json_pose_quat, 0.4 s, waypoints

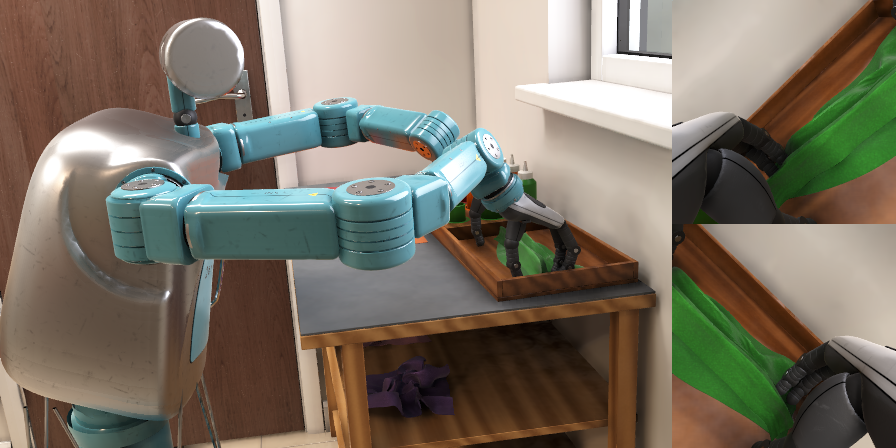R 714 -110 26, -1 0 -100, 100 6 -1, 49, tips 15 15 125, 21 79 125, 4 79 125. L 705 83 25, 0 -1 -100, -100 -7 0, 51, tips 15 -14 125, 21 -81 125, 4 -80 125. Base. Camera 359 -1169 442, 4 96 -28, 99 -7 -9
{"right": {"position": [0.714, -0.110, 0.026], "rotation": [0.003, -0.685, -0.729, 0.002], "gripper": 0.049, "thumb": [0.015, 0.015, 0.125], "index": [0.021, 0.079, 0.125], "middle": [0.004, 0.079, 0.125]}, "left": {"position": [0.705, 0.083, 0.025], "rotation": [0.002, 0.730, -0.683, 0.002], "gripper": 0.051, "thumb": [0.015, -0.014, 0.125], "index": [0.021, -0.081, 0.125], "middle": [0.004, -0.080, 0.125]}, "base": [0.000, 0.000, 0.000]}

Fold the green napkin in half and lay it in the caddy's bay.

{"right": {"position": [0.713, -0.110, 0.044], "gripper": 0.050}, "left": {"position": [0.704, 0.083, 0.041], "rotation": [0.003, 0.730, -0.683, 0.001], "index": [0.022, -0.079, 0.126], "middle": [0.004, -0.080, 0.126]}}
